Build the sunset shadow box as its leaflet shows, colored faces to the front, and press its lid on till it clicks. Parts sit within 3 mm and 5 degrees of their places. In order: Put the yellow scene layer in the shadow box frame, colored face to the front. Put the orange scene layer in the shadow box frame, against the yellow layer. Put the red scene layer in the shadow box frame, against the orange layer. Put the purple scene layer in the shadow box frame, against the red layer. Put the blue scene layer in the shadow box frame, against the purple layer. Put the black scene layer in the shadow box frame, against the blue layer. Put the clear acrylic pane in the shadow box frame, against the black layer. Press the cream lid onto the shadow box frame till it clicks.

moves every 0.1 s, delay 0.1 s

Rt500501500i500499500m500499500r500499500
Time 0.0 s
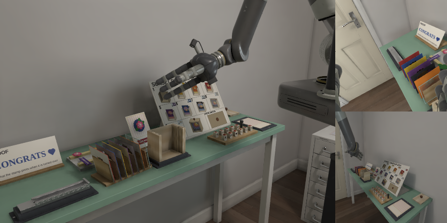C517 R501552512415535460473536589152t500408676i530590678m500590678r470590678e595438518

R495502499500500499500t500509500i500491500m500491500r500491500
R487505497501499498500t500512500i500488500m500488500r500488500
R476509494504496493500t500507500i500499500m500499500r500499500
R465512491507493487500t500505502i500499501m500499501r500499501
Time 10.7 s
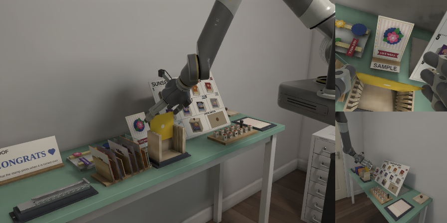C517 R490589547455570555566484574104t500431676i530559678m500559678r470565678e570455519

R500519500t500502500r500497500
R500513499t500499500r500501500
R501507499t500498500i500502500m500502500r500502500
Rt500497500i500504500m500504500r500503500
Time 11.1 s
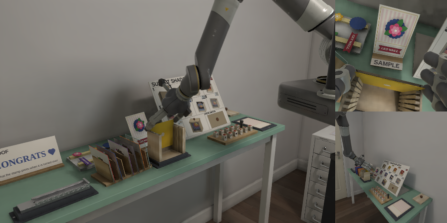C517 R490595546455570555566484574105t500430676i530559678m500559678r470566678e566459519

Rt500496500i500505500m500505500r500504500
Rt500493500i500512500m500512500r500508500
Rt500491500i500516500m500515500r500511500
Rr500507500
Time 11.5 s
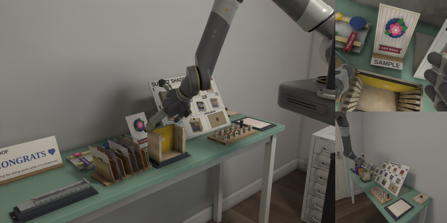C517 R490595546455570555565484574119t500425676i530568678m500568678r470573678e566459519

Rm500507500
Rt500499500
hold
hold
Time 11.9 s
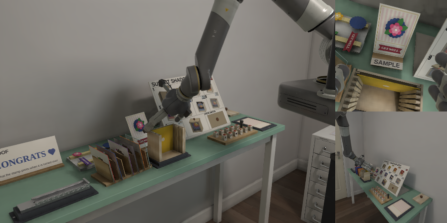C517 R491595546455570555565484574134t500420676i530577678m500578678r470578678e566459519

R499496499500498500500
R497489497500497500500
R494484493499492498500
R488483489498483496500
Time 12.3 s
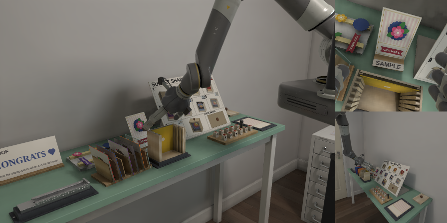C517 R489592545453570553562484577135t500420676i530577678m500578678r470578678e567457519

R484485487498478496500
R483489485498475496500
R483492483499474495500
R483493484500473496500
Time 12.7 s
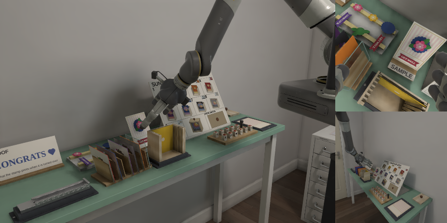C517 R482587539443575534532482593135t500420676i530578678m500578678r470578678e574452523

R483495485500473496500
R483497486500474496500
R482497485500474496500
R483498485501473496500
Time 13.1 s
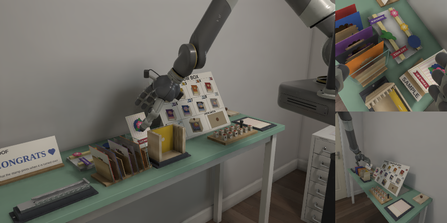C517 R475585531439579511491480598135t500420676i530578678m500578678r470578678e576451528

R482499485501473497500
R482501485500474496500
R481503484499474496500
R480505483499474496500
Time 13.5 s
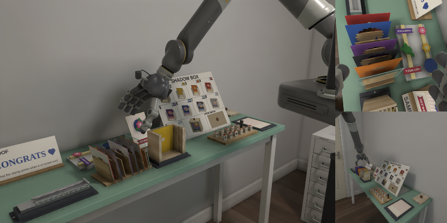C517 R467585523445582488452480586135t500420676i530578678m500578678r470578678e574455532

R482509486498476496500
R485514488497479496500
R490516493498484498500
R496516498498490499500
